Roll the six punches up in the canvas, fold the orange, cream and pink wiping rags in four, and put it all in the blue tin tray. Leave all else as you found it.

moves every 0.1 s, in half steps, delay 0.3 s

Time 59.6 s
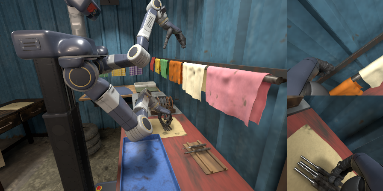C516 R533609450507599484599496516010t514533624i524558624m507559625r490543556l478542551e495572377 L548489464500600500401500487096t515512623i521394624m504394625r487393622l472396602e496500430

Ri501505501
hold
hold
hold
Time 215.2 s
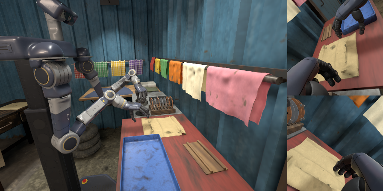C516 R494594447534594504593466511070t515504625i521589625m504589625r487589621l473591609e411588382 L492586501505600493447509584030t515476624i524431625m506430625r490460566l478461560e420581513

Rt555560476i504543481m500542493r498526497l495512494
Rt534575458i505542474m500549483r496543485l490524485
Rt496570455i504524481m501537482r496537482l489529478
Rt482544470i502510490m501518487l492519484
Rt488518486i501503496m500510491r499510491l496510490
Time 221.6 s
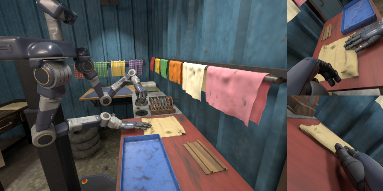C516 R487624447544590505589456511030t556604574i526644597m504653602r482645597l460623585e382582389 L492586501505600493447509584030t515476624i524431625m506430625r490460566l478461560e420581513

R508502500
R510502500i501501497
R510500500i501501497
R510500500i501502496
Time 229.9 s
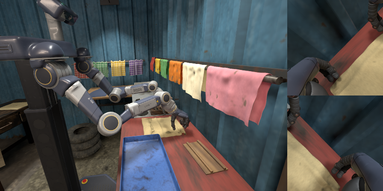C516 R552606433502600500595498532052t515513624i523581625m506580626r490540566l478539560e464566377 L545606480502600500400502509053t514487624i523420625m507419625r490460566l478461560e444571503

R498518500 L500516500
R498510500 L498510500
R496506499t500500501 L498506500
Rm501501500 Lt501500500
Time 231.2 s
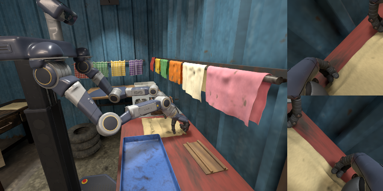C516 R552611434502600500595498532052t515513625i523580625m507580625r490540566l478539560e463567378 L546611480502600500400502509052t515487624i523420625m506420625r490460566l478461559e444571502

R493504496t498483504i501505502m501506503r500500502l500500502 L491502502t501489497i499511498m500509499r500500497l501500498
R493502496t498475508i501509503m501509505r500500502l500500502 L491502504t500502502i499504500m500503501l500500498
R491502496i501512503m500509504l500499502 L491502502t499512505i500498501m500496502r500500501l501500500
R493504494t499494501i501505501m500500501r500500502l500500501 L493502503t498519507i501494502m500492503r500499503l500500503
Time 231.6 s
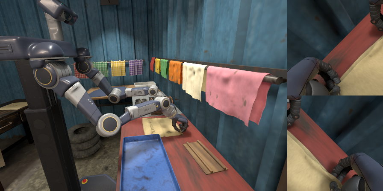C516 R551612433502600501595497532003t517545618i523563623m506563621r490540562l479540557e462568377 L545612480502600500400502509000t518451616i523438623m506439621r490460562l479461556e443572502

R495506495t499498500i500502501l500500501 L493502503t498520506i501492502m501491503r500500504l500500503
R495506497t500503500i500499500m500499500 L494502501t499512503i501494502m501497502r500499503l500500503
R493506496t500514497i499493498m500495498r500501499l500500499 L494504501t499506502r500500502
R493506496t502525493i498487497m499490496r500500497l501500497 L494504501t499500501m500500501
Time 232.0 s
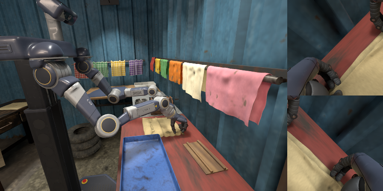C516 R550611433503600501595497532032t516525624i524573626m506571625r490540565l479539559e461568377 L544612480502600500400502509014t516465622i523437624m506434623r490459563l479461557e442573502

R493506496t503533487i498482495m499485494 L494506501t500491499i500502500m500501500
R493504496i498485496m499488495r500500497l501501497 L492506500t501481495i499508498m499507498r500500497l500500498
R495502495t502514494i499489497m500491498r500500497 L491506502t503471489i498514496m499513495
R495502497m500492498r500500497l500500498 L491506502t503472487i498516495m499515494r500500497l501500497
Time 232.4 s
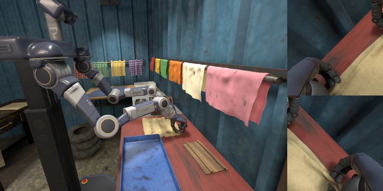C516 R549612433503600501595497532000t517548618i523562623m506561622r490540564l479539557e460569377 L544611480502600500400502509022t515470624i524432625m507432625r490459566l479461559e442573502

R493502496t501514493i499488496r500500497l500500498 L491504502i498512496r500500497
Ri498487496m500491497r500500497l500500498 L493502503i498512496m500508497l501499498
Rt500512494m500492497l500501498 Lt502485492r500500497l500500498
R496504497t500509496i498489497m500494498r500501498l500501498 Lt502488494i499511497m500507498l500500498
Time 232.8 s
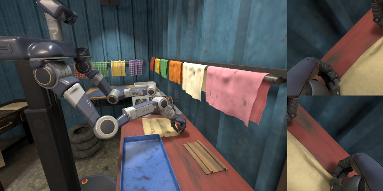C516 R548612433503600501595497532000t518550618i523562624m506558622r491540560l479540554e460570376 L543612480502600499400502509000t516451619i523440624m506442622r490459562l479461556e441574502

Rt499506499i499491498m500496499l500501498 Lt501491496i499510497m500505498r500499497l500500498
Rt499502501i500493499m500498500r499501498 Lt501494498i499508498m500504499l500499498
Rt498498502i500495499m500499500r499501499l500501499 Lt500499500i499505499m500501500r500499497l500499498
Rt499504499i499491498m499496499r499502499 Lt500494498i499508498m499504499r500499498
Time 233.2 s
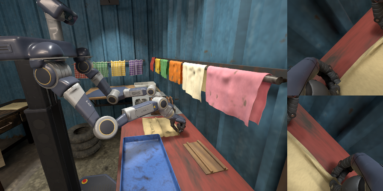C516 R548612433503600501595497532000t518549619i523562624m506557623r491540558l479541552e460570376 L543612480502600499400502509000t516451619i523440624m506442623r490460559l479460554e440574502

Rt500516492i498486495m499490495r500502500l500500501 Lt502483492i498513496m499510496l500499499
Rt501521488i497483494m499488494 Lt503480489i498515494m499511495r499499499
Rt501522488m500488494r500501500l501500500 Lt503479489m500511495l500499499
Rl500500499 Li497516494
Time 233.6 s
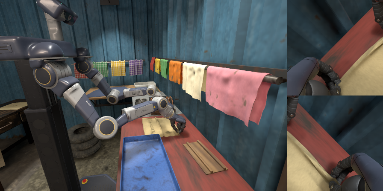C516 R548612433503600501595497532000t518548621i524560625m506556623r490542556l478542551e460570376 L543612480502600499400502509000t517451620i523440625m506442623r490458557l478459552e441574502

Rr500500499 L496504501i497516494m500511495r500499500
Rt501522487i497482493 Lt502479488
Rm498489494
Li497517493
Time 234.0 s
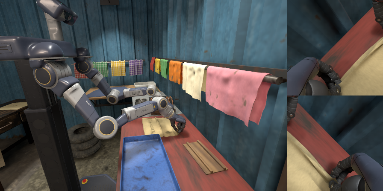C516 R548612432503600501595497532000t519549621i524561625m507554623r490543557l478542551e460570376 L542612480502600499400502509000t517451620i524440625m506443623r490458556l478458551e441574502

R496504499 L496502501m499512494
R494500499 L494498499
R494494501m501493497 L494492499
R494488501 L492486498t502478488
R492480500 L490478498
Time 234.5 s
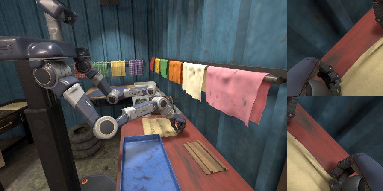C516 R548612432503600501595497532000t519549620i524561625m504550621r490543556l478541551e460570376 L542612480502600500400502509000t517450620i524440625m506444623r490457556l478458551e440574502

R490476498t500522488m500493496 L490476498
R490478498 L490478498i496518493
R492478498i496481493 L490480500
R492480500t500523487m499492496 L492482500
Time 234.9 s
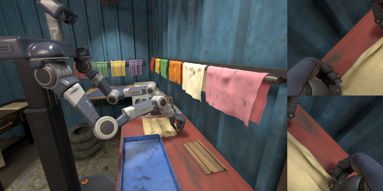C516 R547609433502600501595498532000t519549620i525560625m506550622r490543556l478541551e459570376 L541609480502600500400502509000t518450620i525440625m505448622r490457556l478458551e440575503

R492484500 L494484499
R494490499 L494488499
R496494499m498491495 L496492499
hold
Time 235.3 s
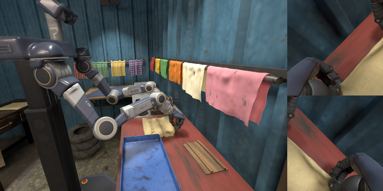C516 R545605432502600500595498532000t520549621i526560626m507551622r490543556l478541551e459570375 L539605480502600500400502509000t518450620i525440625m505448622r490457556l478458551e440575503

hold
hold
Rm501496497
hold
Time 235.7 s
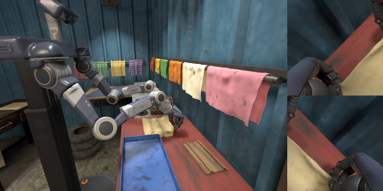C516 R545604432502600500595498532000t519551620i526561626m504547620r490543556l478541551e459570375 L539603480502600500400502509000t518449620i525440625m505448622r490457556l478458551e440575503

hold
R496496499 L496496499
R494490499 L494490501500500498500
R488480498500500498500 L486480499
R480470498501500496500 L480470498499500496500
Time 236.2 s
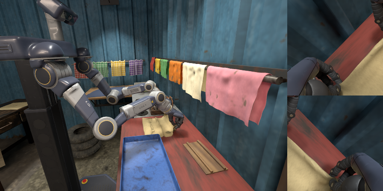C516 R545604432502600500595498532000t519551620i526561626m504547620r490543556l478541551e459570375 L539603480502600500400502509000t518449620i525440625m505448622r490457556l478458551e440575503

R472462496503500495500 L472462496499500494500e484508509
R464458495504500493500 L466458497500500492500
R460458496502500492500e480510486 L460458496500500492500
R458460496502500492500 L456460495499500494500
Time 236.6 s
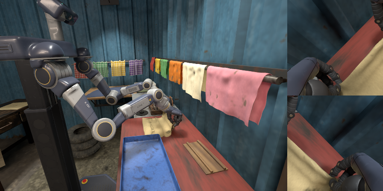C516 R541598432505600502595495532000t519551620i526561626m504547620r490543556l478541551e457571374 L535597479505600500401505509000t518449620i525440625m505448622r490457556l478458551e437576504

R455464493504500493500 L455464493499500494500
R451468492504500493500 L452470494500500492500
R448474494502500492500 L448474494500500492500
R446480493502500492500 L446478493500500492500
